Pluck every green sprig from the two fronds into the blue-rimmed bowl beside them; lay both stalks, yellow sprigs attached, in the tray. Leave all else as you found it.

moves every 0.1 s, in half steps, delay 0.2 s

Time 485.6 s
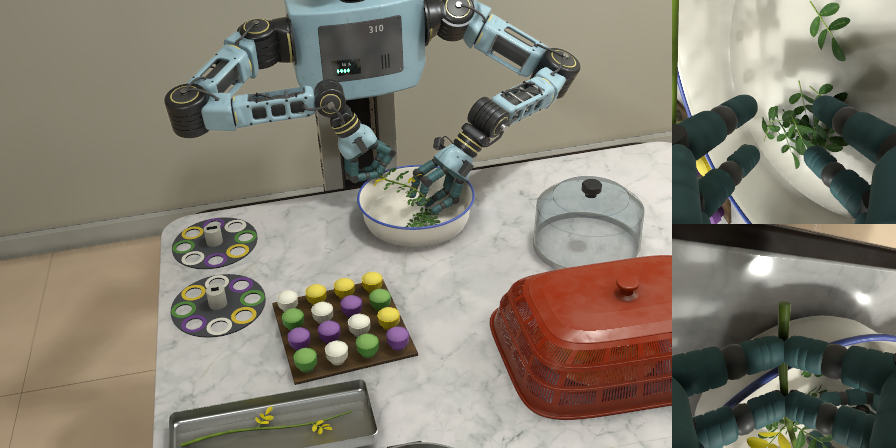C535 R504744647542591497586462535000t519494608i519506608m481507609r481494608e404695649 L528746621436571471565571529032t518525631i519476631m481476631r481522631e611713697

L480420584481500501500r500501500
L466418576470500503500
L453430552464500503500
L444468518470500504500
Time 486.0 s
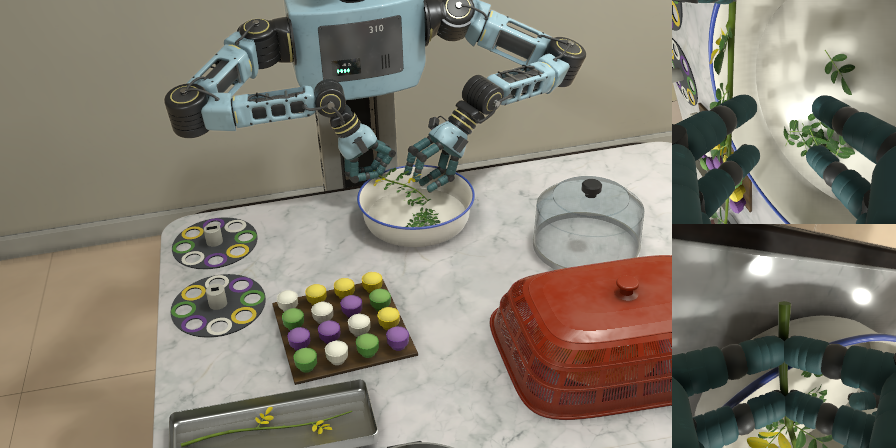C535 R504744647542591497586462535000t519494608i519506608m481507609r481494609e404695649 L526733634436567463564574521033t518525631i519476631m481476631r481524631e617707706

L442504491
L454526480
L468526481
L482516489
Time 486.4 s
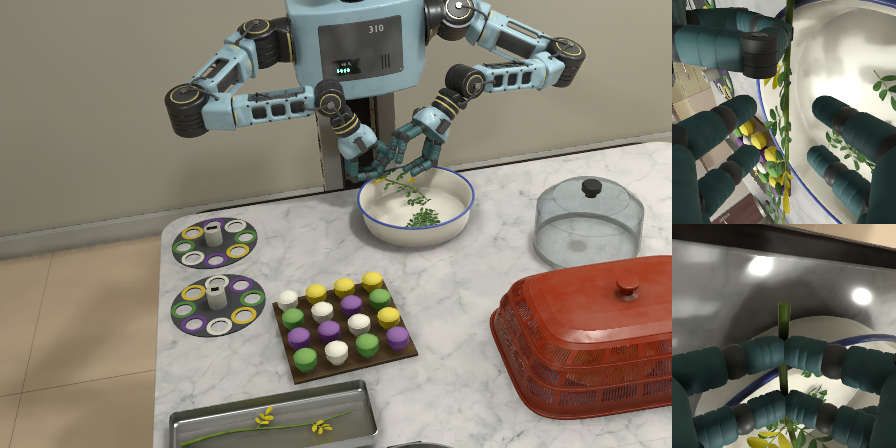C535 R504744647542591497586462535000t519494608i519506608m481507609r481494609e404695649 L517730635435560454563577512033t518525631i519476631m481476631r481524631e616709704

hold
hold
hold
hold
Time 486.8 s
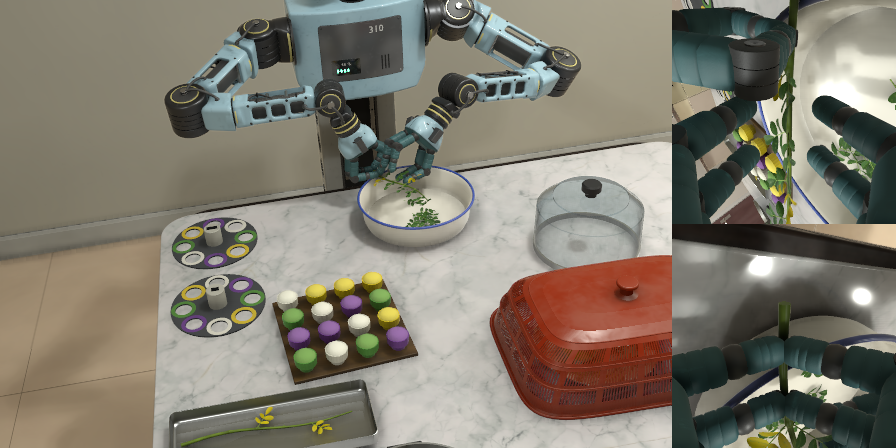C535 R504744647542591497586462535000t519494608i519506608m481507609r481494609e404695649 L514733633434560454563577511033t518525631i519476631m481476631r481524631e612713701

hold
Lt500494501i500503501m500504501r500506500
Li500504501
Lt500493501i500504501m500504501r500506500
Lt500491500i500505500m500505500r500505500
Lt500490499i500506500m500506500
Li500506499m500506499
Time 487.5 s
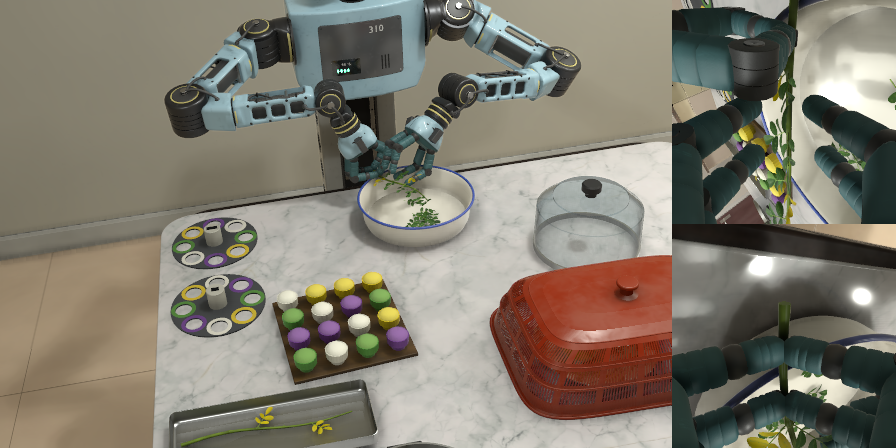C535 R504744647542591497586462535000t519494608i519506608m481507609r481494609e404695649 L514733633434560454563577511022t518518633i519479632m481480632r481530631e612713701

Lt500496499i500506499m500506499
Lt500496499i500507499m500506499
Lt500498499i500506499m500505499
Li500506499
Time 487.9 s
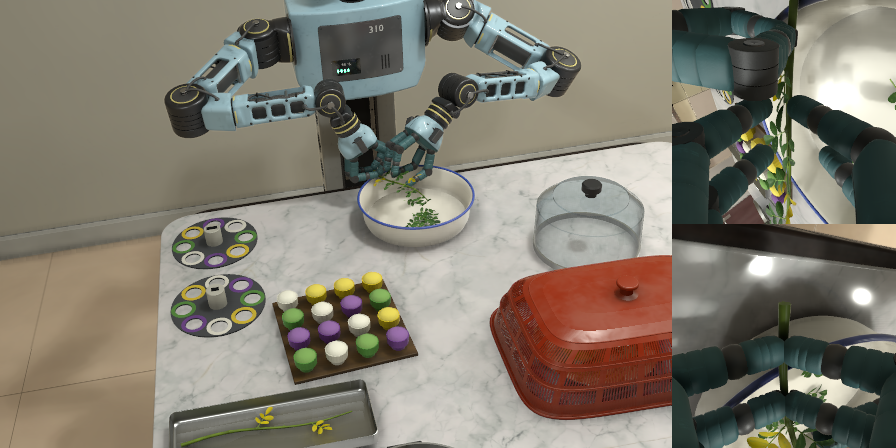C535 R504744647542591497586462535000t519494608i519506608m481507609r481494609e404695649 L514733633434560454563577511005t518508631i519487631m481487632r481532631e612713701

Li500507498
hold
hold
L500498500511494507500t501497499
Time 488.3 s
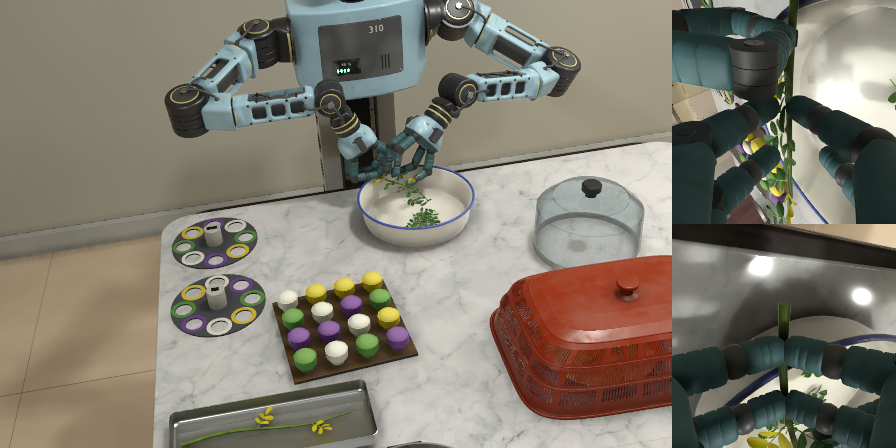C535 R504744647542591497586462535000t519494608i519506608m481507609r481494609e404695649 L514733633434560454563577511003t518509631i519490631m481490631r481532631e612713701

L498494499523488514500t501496499
L498492499534482519500t501495498
L496492499538482522500
L499492498539480525500
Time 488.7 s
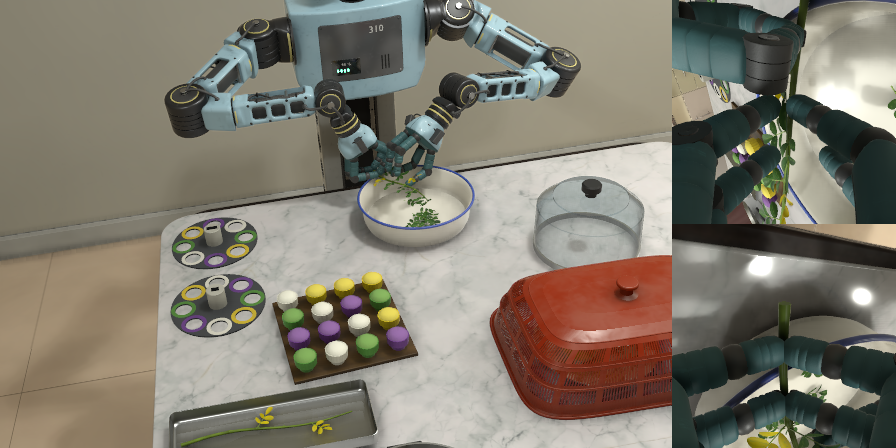C535 R504744647542591497586462535000t519494608i519506608m481507609r481494609e404695649 L514733633433560456558579520002t519508631i519490631m481490631r481532631e612713701

L499492498537480524500
L498488499528484518500
Ri500490492m500490493r500509493 L499486504518492511500
L508480510
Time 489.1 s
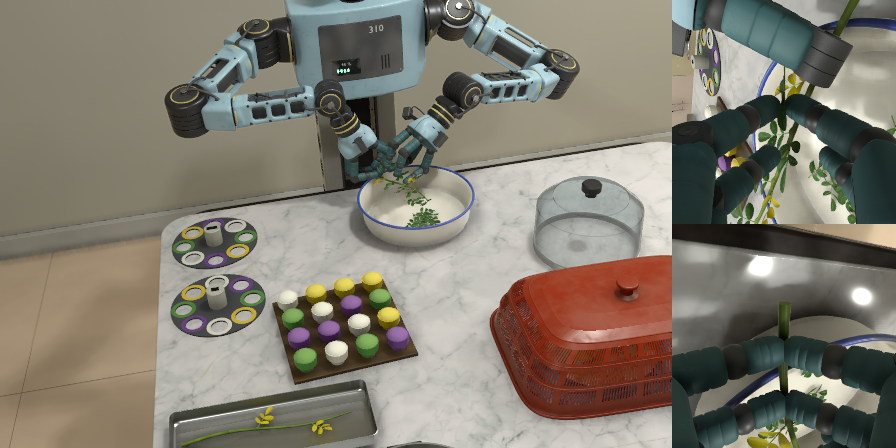C535 R504744647542591497586462535000t519494608i519506608m481507609r481494609e404695649 L514731632430560462543578545001t520508631i519490631m481490631r481532631e611714700

L520476518
L537470526501502498500
L550474530497506495500
L553504518490516483500
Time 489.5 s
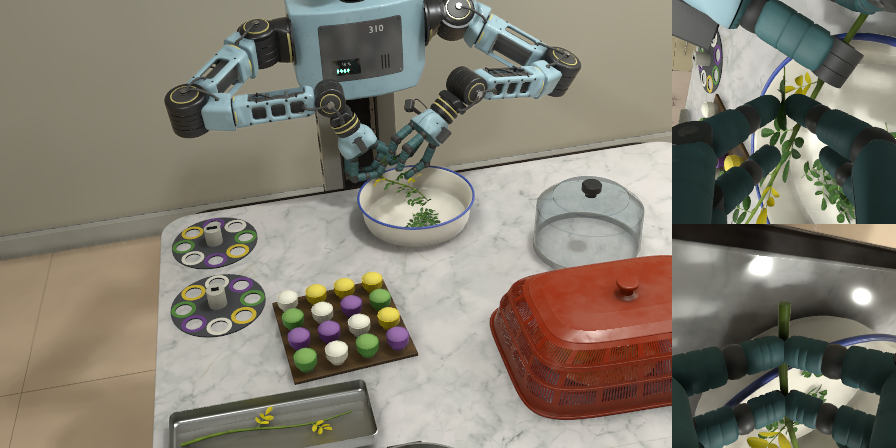C535 R504744647542591497586462535000t519494608i519506608m481507609r481494609e404695649 L516728634429560464540577550001t520508631i519490631m481490631r481532631e612713700

L548542500484528473500
L530578479483532471500
L513594466486528474500
L498588467491518481500
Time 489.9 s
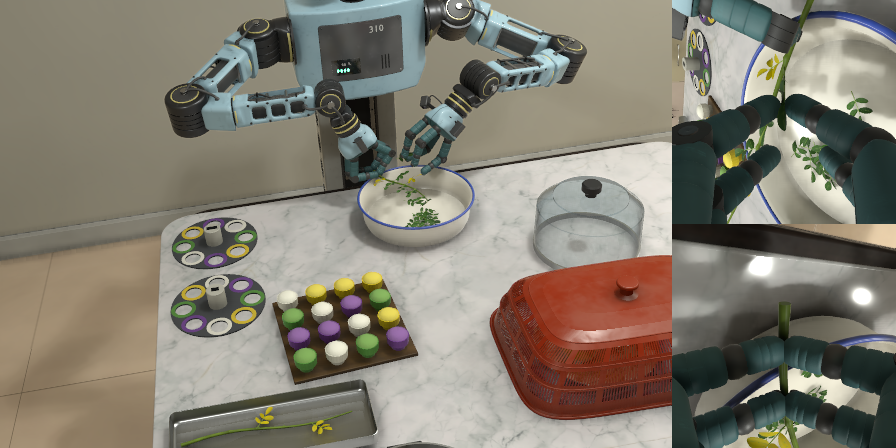C535 R504744647542591497586462535000t519494608i519506608m481507609r481494609e404695649 L525732636432566468555575538001t520508631i519490631m481490631r481532631e616709706

L493568471493510488500
L494542484496504493500
hold
hold
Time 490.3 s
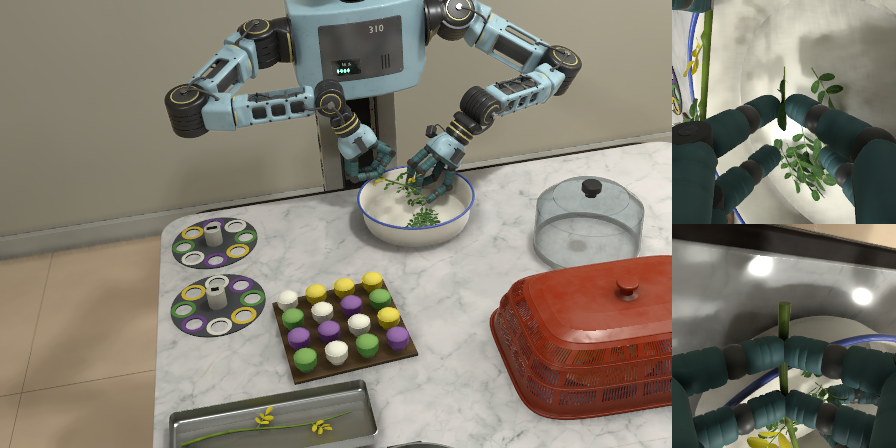C535 R504744647542591497586462535000t519494608i519506608m481507609r481494609e404695649 L525744631435570471564571529001t520508631i519490631m481490631r481532631e613713703

hold
hold
Lt499500500i500502499
Lt500501500i500499500
Lt500502500i500498500m500498500r500502500
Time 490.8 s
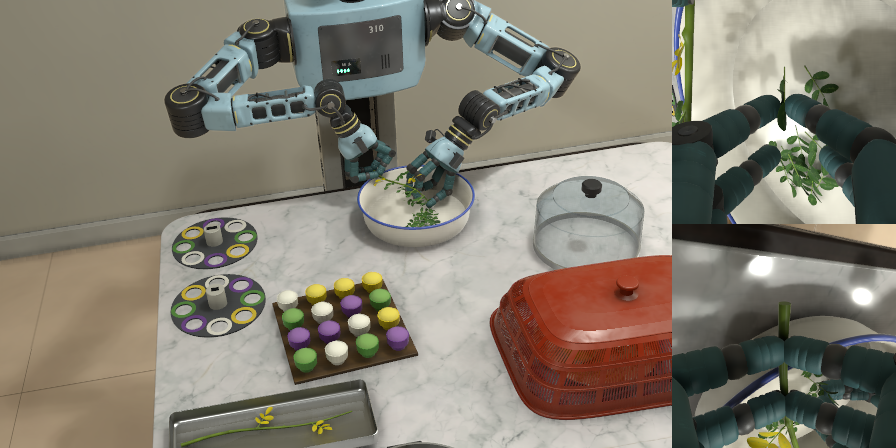C535 R504744647542591497586462535000t519494608i519506608m481507609r481494609e404695649 L525746630436571471565571529001t520508631i519490631m481490631r481532631e612714702

Lt500504500i500496500m500495500r500505500
Lt500510500i500491500m500491500
Li500493500r500501500
Lr500497500
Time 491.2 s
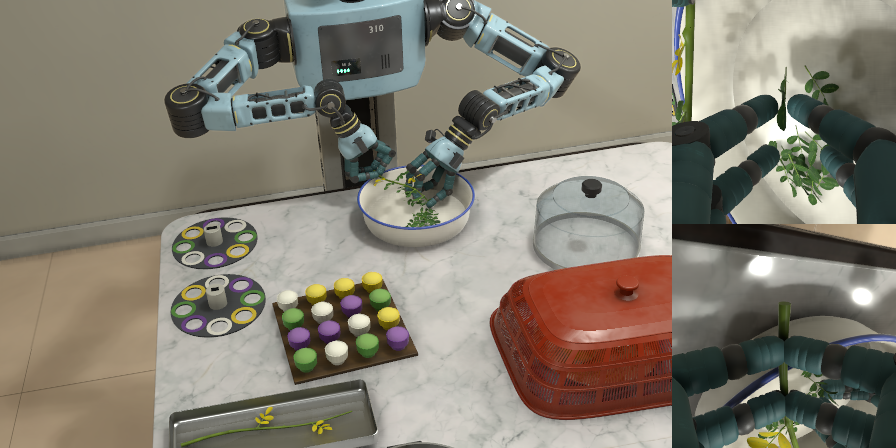C535 R504744647542591497586462535000t519494608i519506608m481507609r481494609e404695649 L525746630436571471565571529006t519510631i519488631m481489631r481534631e612714702

Lt499502500r500494500
L504486499498500501500r500491500
L513464497491498502500r500490500
L521436499479494503500r500490500e525466523
